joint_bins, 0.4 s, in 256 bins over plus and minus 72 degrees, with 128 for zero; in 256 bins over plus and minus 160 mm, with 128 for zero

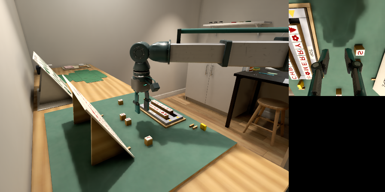R joints 44 90 148 150 0 -90 -134, 594 -526 81, -1 0 -100, 100 0 -1, 32. Torso joints 641. Base. Camera 899 -44 370, -51 -77 -38, -83 55 -1

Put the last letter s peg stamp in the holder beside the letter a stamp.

126 126 140 140 128 130 130 85 128 128 128 128
